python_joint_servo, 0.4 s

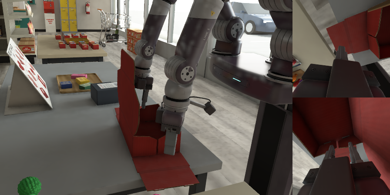R joints -10 35 29 95 -5 14 -72, 456 -125 83, 12 0 -99, 99 -7 11, 46. L joints 8 34 27 99 1 17 -37, 436 242 94, 5 0 -100, -46 -88 -3, 0. Torso joints 755. Base. Camera 658 834 472, -23 -91 -34, -97 23 4
right.servo_j([-0.170, 0.611, 0.509, 1.666, -0.083, 0.243, -1.253])
right.gripper.move(0.046)
left.servo_j([0.143, 0.586, 0.469, 1.733, 0.011, 0.305, -0.637])
left.gripper.move(0.000)
torso.move(0.755)
base.move(0.000, 0.000, 0.000)

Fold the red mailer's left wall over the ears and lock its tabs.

right.servo_j([-0.170, 0.623, 0.520, 1.662, -0.083, 0.212, -1.250])
left.servo_j([0.299, 0.723, 0.491, 1.638, -0.004, 0.275, -0.287])
